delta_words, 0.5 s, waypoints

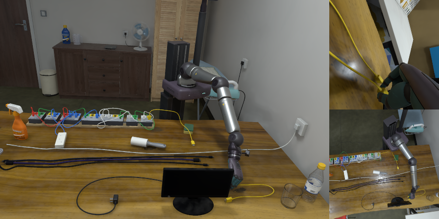R 371 846 934, -44 89 -16, 35 0 -94, 0, tips 15 35 124, 16 56 125, 6 44 64, -9 41 57, -22 41 51. Base. Camera 1647, 3 43 90, 100 -7 0

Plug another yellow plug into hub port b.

R right 22 up 82 away 79 cw 17t502519493i503482492m500501498r499503499l500501499 B500500500
